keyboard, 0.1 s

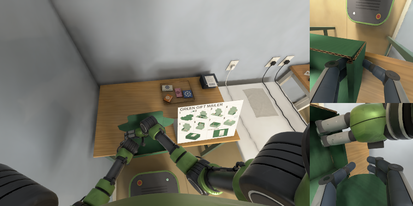R -165 897 275, -79 60 -10, -59 -80 -13, 26, tips 0 -22 146, 12 21 146, -12 21 147. L -152 993 212, 21 96 17, -96 24 -15, 3, tips 0 9 141, 12 -11 145, -12 -12 145. Base. Camera 1023, 0 86 51, 100 0 0

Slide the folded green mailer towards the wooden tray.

R> f3 L> x3
